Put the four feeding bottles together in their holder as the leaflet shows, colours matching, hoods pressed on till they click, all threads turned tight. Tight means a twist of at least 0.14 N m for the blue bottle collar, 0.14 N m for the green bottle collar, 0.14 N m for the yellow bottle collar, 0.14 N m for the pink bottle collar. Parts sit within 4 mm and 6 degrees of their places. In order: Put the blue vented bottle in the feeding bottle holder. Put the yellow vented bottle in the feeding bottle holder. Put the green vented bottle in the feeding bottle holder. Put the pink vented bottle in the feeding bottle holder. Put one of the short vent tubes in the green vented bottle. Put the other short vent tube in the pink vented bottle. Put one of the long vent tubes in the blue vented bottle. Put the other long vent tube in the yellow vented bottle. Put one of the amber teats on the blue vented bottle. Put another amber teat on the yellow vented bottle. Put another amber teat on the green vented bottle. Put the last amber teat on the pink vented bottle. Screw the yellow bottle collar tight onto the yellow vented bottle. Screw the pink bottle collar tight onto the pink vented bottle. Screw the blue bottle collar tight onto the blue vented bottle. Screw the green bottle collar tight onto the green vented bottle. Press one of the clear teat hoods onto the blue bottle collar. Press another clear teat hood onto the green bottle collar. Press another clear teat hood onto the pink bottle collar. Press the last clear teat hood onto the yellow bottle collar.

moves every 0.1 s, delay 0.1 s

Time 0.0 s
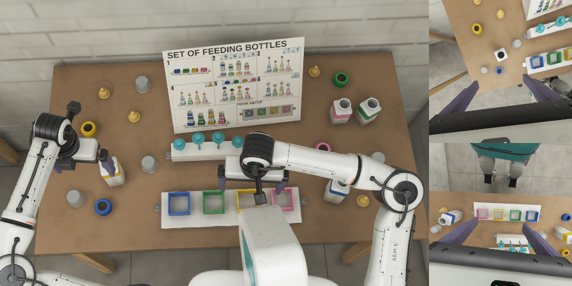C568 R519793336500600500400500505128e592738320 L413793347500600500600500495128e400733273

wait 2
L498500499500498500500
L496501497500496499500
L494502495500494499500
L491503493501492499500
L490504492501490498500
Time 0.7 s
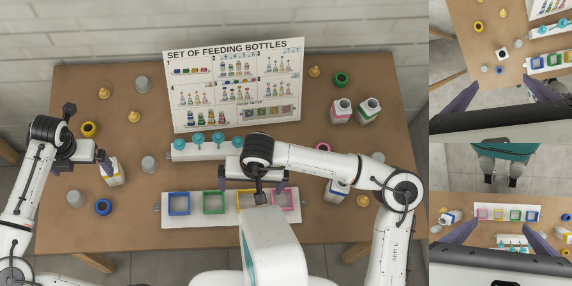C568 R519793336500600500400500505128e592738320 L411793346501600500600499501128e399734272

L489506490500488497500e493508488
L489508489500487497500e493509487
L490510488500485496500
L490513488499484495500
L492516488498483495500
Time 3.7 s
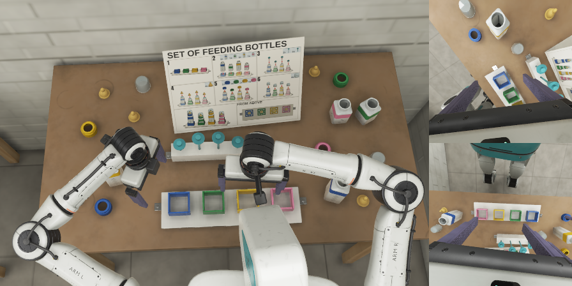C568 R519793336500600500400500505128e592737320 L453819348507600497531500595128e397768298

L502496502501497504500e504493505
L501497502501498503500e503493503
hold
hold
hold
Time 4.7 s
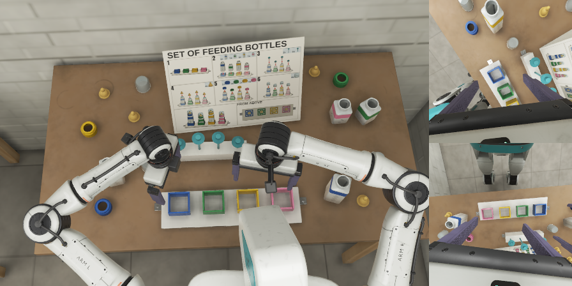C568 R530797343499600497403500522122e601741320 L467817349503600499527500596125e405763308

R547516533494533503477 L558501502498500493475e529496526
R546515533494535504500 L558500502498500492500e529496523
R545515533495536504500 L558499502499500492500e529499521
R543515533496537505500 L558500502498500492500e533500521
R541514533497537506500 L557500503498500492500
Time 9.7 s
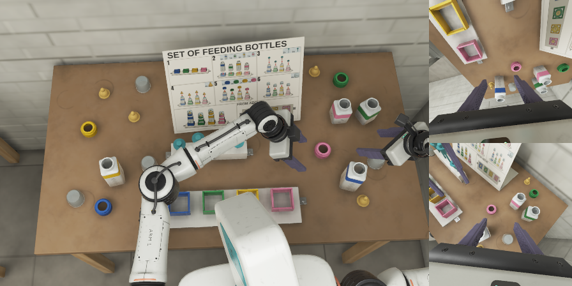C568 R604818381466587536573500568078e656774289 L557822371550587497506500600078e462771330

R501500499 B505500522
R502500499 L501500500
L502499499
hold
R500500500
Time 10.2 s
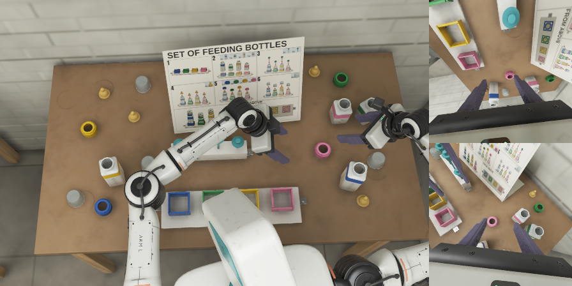C568 R594818389463587534568500574078e652774301 L547822376550587501498500600078e456771327

hold
hold
hold
R502500486497495496500
R505500471493490491500
R507500464490485486500
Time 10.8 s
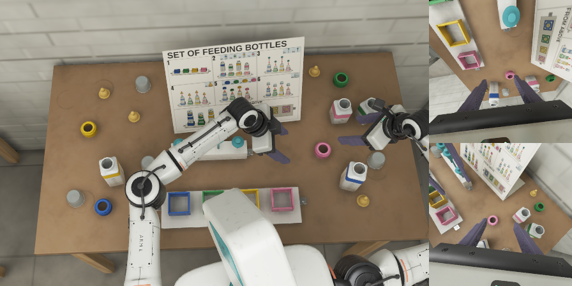C568 R594818387464588531565500576078e652774300 L547822376550587501498500600078e456771327

R508502461488481482500
R509503461488479480500
R509505464490480480500
R508509471493484484500
R506511480495489489500
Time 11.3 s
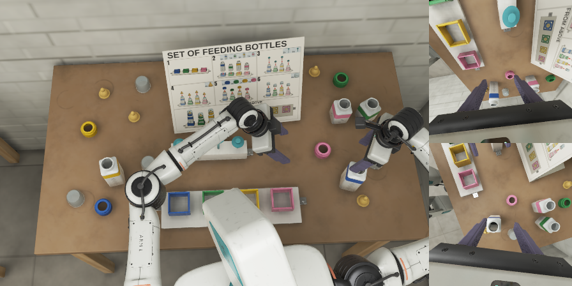C568 R599820366489599505536499593078e651772305 L547822376550587501498500600078e456771327

R503508489497494494500
hold
hold
hold
hold
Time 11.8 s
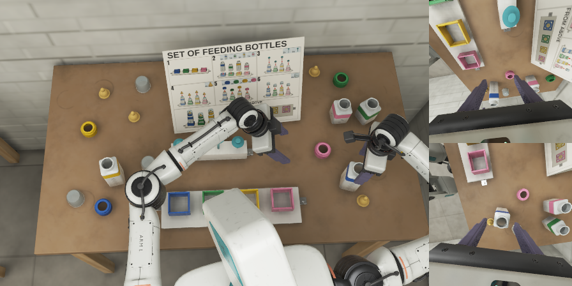C568 R600823361500600500526500597078e650772306 L547822376550587501498500600078e456771327

R500510502
R501520503
R501525502
R500525501
R500523500
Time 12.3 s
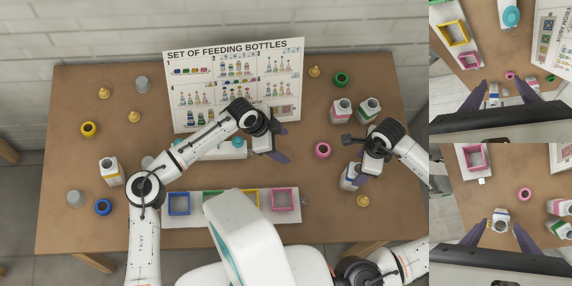C568 R601832362500600500526500597078e650773306 L547822376550587501498500600078e456771327

R500520500
R500512500
hold
R500500499
hold
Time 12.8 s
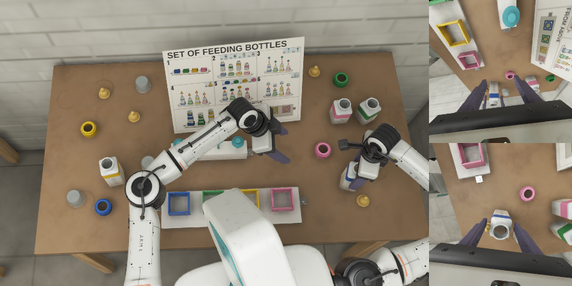C568 R601839362500600500526500597078e651774305 L547822376550587501498500600078e456771327

R500500500500500500466
hold
hold
hold
hold
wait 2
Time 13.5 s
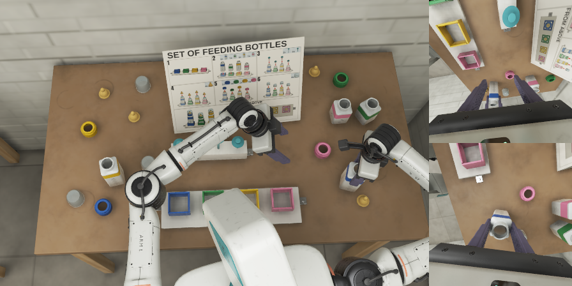C568 R601839362500600500526500597053e651774305 L547822376550587501498500600078e456771327

hold
R500498500 L498500499
R499486500 L485498496
R496473500 L469495492
R483463498500499499500 L456493488
R469460496500498499500e490485522 L449493486
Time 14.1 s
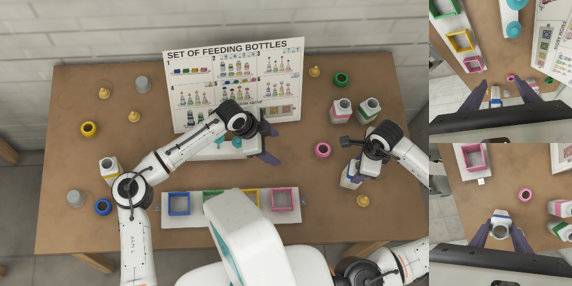C568 R599830361500600500526500597053e650773306 L538820373550587502498499600078e449771326

R456470494500497500500e484481530 L446493485
R447484492499497500500e479479535 L445492485e452497480
R442494491499497500500e474481538 L445492485
R440499491500496501500e470482537 L445492485
R440501491500496501500e465483537 L445493485
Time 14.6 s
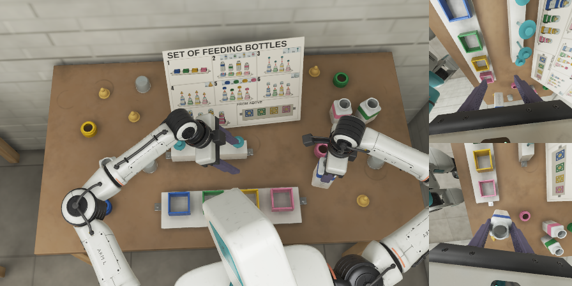C568 R572819357501600500520500598053e640763323 L508816365550587502498499600078e421770316

R441500492500496501500e460484536 L446492485
R441501492500495501500e456485533 L445492485
R440501492500495501500 L445492484
R440500492500495501500 L445492485
R440500492500495501500 L446493485
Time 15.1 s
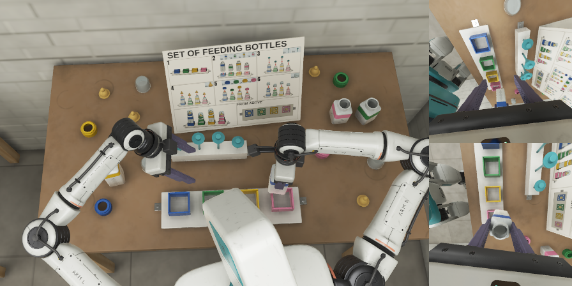C568 R539819352502600500512500599053e616754343 L477811357550586502498499600078e401771299

R440501492500496502500 L446493485
R441501492500496501500e444493512 L445492485
R441500492500495501500e443493507 L446492485
R440500492501496501500 L449492486
R440501492501496501500 L459494489
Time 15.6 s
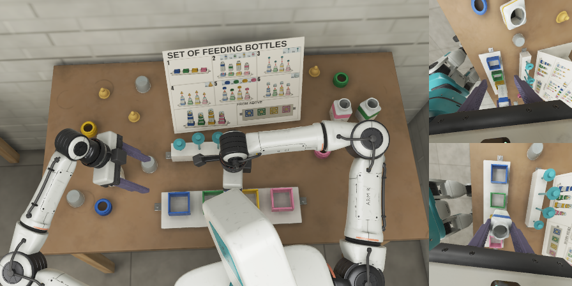C568 R506820347501600499503500600053e583750352 L447807348550586502498499600078e390772282

R441501492500496501500 L470496492e495497486
R442503493500497502500 L484498496e498496494
R445505494501497502500
R457510496
R471513497501498501500
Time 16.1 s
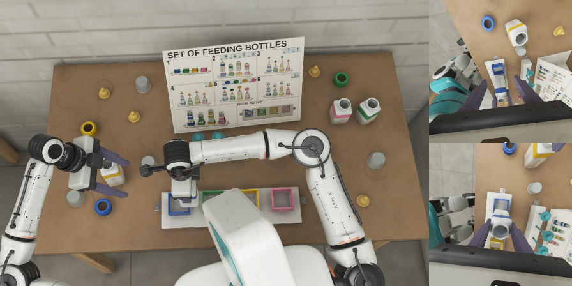C568 R474822342501600500497500600053e551752348 L436805345550587501498500600078e387771275

R486509500
R496503501500500501500
hold
R501500501
hold
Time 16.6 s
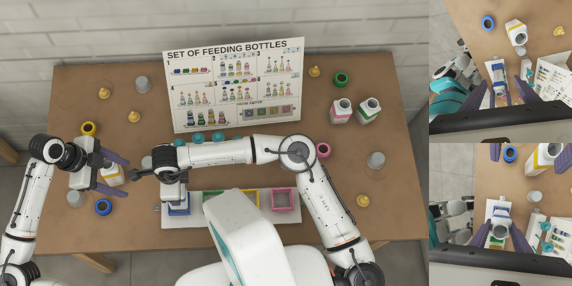C568 R469825342500600500496500600053e544755345 L436805345550587501498500600078e387771275

hold
hold
R499504500
R498508499
R498510499
R500511500
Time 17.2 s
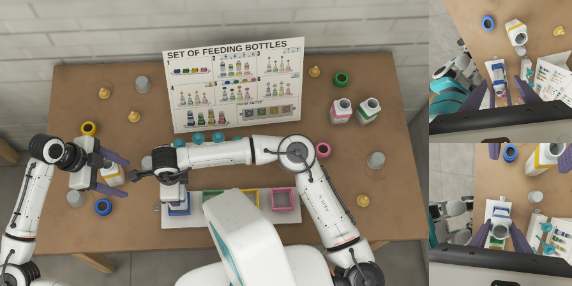C568 R468827342500600500496500600053e543756346 L436805345550587501498500600078e387771275

R500515500
R500518500
R500515500
R500511500
hold
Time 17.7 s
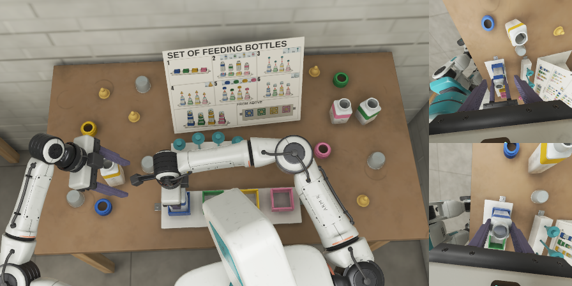C568 R468835342500600500496500600053e543760346 L436805345550587501498500600078e387771275

R500501500
hold
hold
R500501500500500500525
hold
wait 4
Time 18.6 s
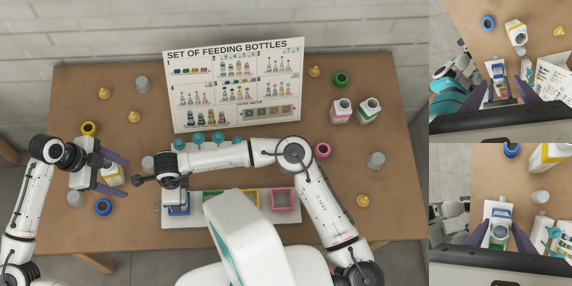C568 R468836342500600500496500600076e543760346 L436806345550587501498500600078e387771275

R500490500 L498502502500503501500
R501474500 L494506505500509504500
R508462505 L490510508500516506500
R520457511500499500500 L488511510501521508500
R533464517500497500500 L488511510502523510500
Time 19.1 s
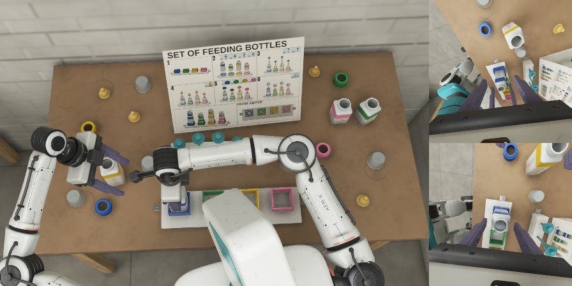C568 R470826343500600500496500600078e545755346 L434808347545589495512500599078e390771281

R544479522500496499500 L488510509503524510500
R550493525499496499500 L488510509504525509500e511492518
R552501527499496500500 L488510510505525509500e509487512
R553505527500496500500 L488510511506525509500e507491508
R553505526500495499500 L489509511507525508500
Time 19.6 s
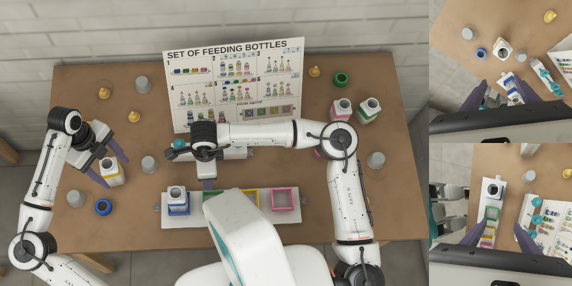C568 R491816354500600500490500599078e569751352 L428813352526595484552500586078e396767292

R552505527500495499500e546504499 L489509511507525507500
R552505527500495499500e545504496 L488510512508525506500
R552504527500494499500 L488510513509524505500
R552505526500494499500 L489510514508522505500
R552506527500495499500 L490510513507519504500
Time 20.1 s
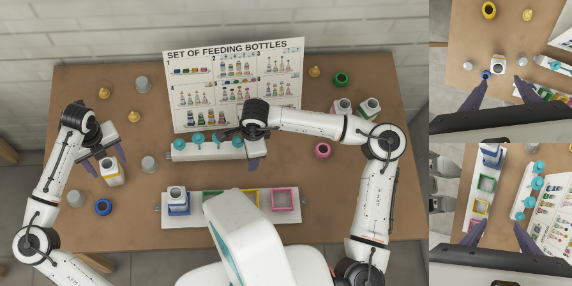C568 R523819370499600500478500598078e596755351 L421819359505600492588500547078e397767294

R553505527500495499500 L492508511506514502500
R552505527500494499500 L494505507504509501500
R552505527500494499500
R553505527500494499500e524504487 L500501501
R552505526500494500500
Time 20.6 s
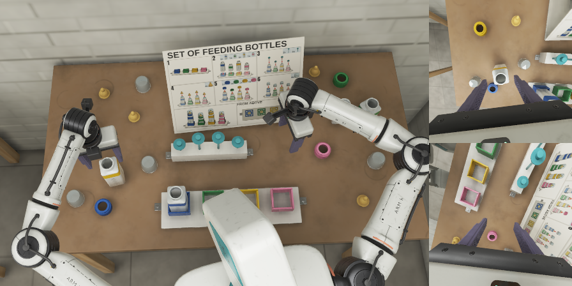C568 R549821384500600500469500595078e616760345 L417823364500600500597500525078e397769293

R551504527500495500500
R552505527500495499500
R552505527501495499500
R552505527501495500500
R552505527501495500500
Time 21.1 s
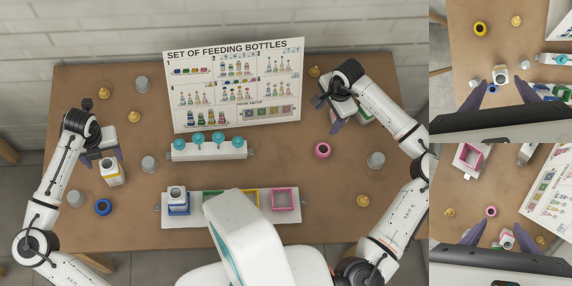C568 R579824399500600499459501591078e625764339 L417823364500600500597500526078e397769293

R552505527501495499500
R552506527500496499500
R550508527500496499500
R542512523501497499500
R530516516501498499500
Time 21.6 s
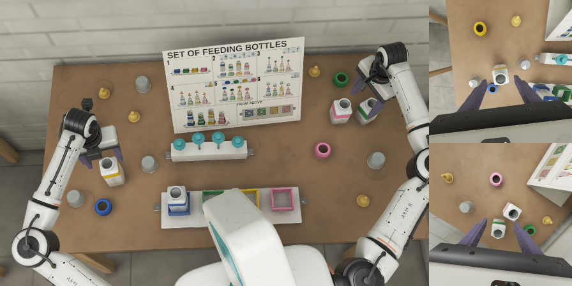C568 R611828415499600499450501587078e622767342 L417823364500600500597500526078e397769293

R517513510
R506506505
hold
R499500501501500499500
hold
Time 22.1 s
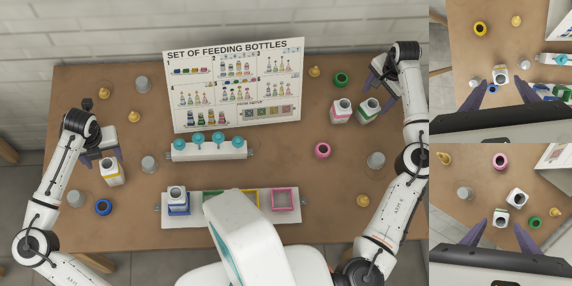C568 R620833420500600499449500586078e617769345 L417823364500600500597500526078e397769293

hold
hold
L500510500
L501520500
R500500500 L500525500
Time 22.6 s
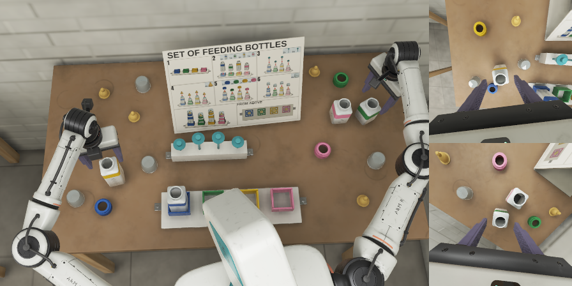C568 R620833420500600500449500586078e618769345 L417824364500600500597500526078e397769293

L499525500e498506497
Re500497500 L500524499
L500520500
L500512500
hold
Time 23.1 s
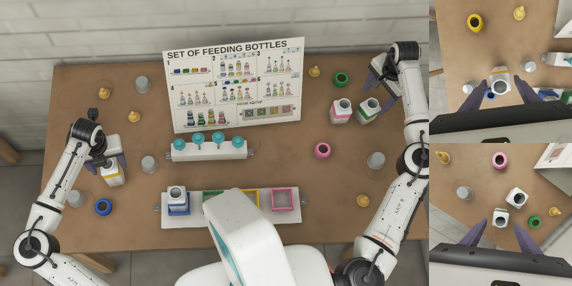C568 R620833420500600500449500586078e618768345 L417838364500600500597500526078e396773293

hold
hold
L500500500500500500466
hold
hold
hold
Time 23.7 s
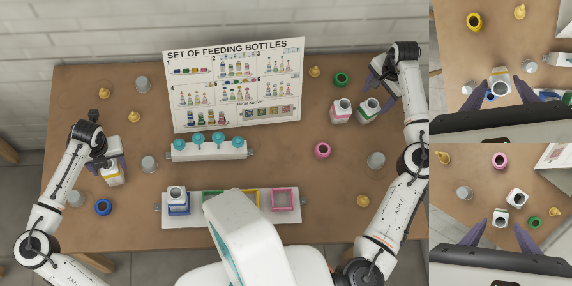C568 R620833420500600500449500586078e618768345 L417839364500600500597500526063e396774292

hold
hold
L500492500
L500479500
L506465501
L514453502500501500500
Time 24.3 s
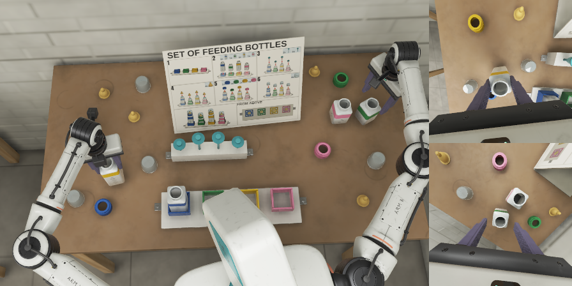C568 R620833420500600500449500586078e618768345 L417836364500600500597500526053e396772292

L526452502
L541461503500502500500
L552475505500503500500
L557488506499503500500e524489524
L559495505499503500500
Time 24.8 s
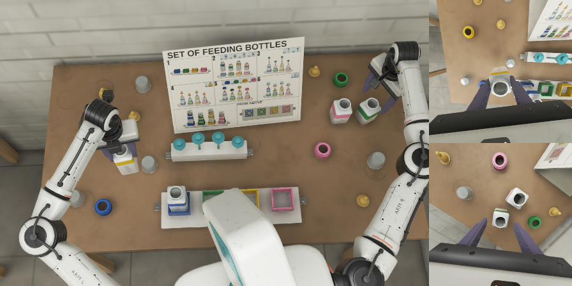C568 R620833420500600500449500586078e618768345 L435813366500600500597500523053e403764300

L560497503500503499500
L561497500501503499500
L560498495500504499500
L559498490500504499500e528494517
L558498486500504499500
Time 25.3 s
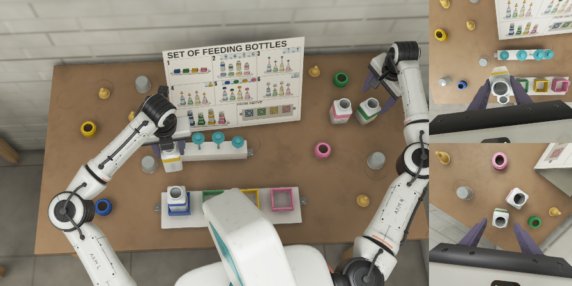C568 R620833420500600500449500586078e618768345 L465811367499600500598501518053e419761314

L557497481500504499500
L556498477500503499500
L554499475500503499500
L554501473500503499500e532494510
L551510474500503500500
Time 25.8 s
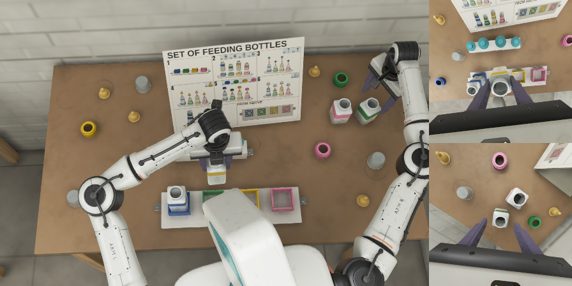C568 R620833420500600500449500586078e618768345 L500810355500600500599500510053e435758321

L545523478500503500500
L533532484500502499500
L517532491
L506524497500501499500
hold
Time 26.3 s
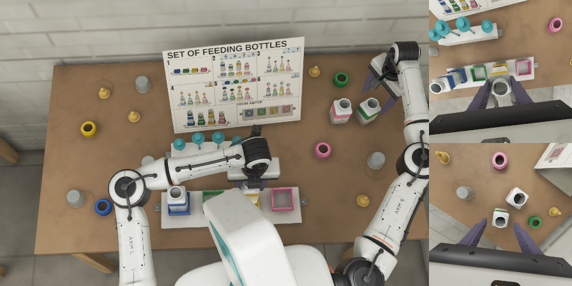C568 R620833420500600500449500586078e618768345 L521822345500600500600500506053e449762325

L500502500
hold
hold
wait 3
R500510500 L499504499
R499520500 L498508498
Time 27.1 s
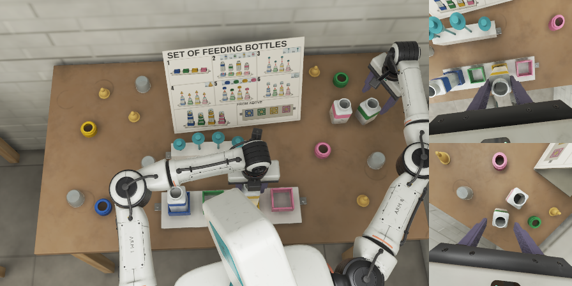C568 R620833420500600500449500586078e618768345 L521825345500600500600500505053e449764326

R499525500 L499510499
R500525500 L500511500
R501523500 L500515500
R500519500 L500517500
R500511500 L500515500
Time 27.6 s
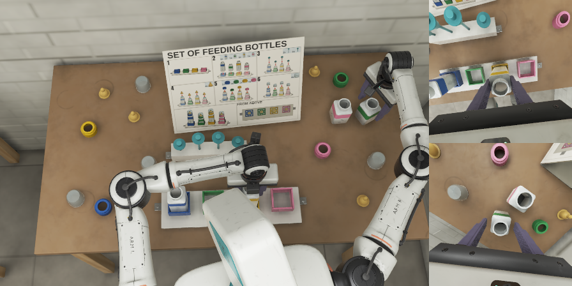C568 R620846420500600500449500586078e618774345 L521831344500600500600500505053e448768326

L500511500
R500500500
L500501500
hold
hold
R500500500500500500466 L500501500500500500525
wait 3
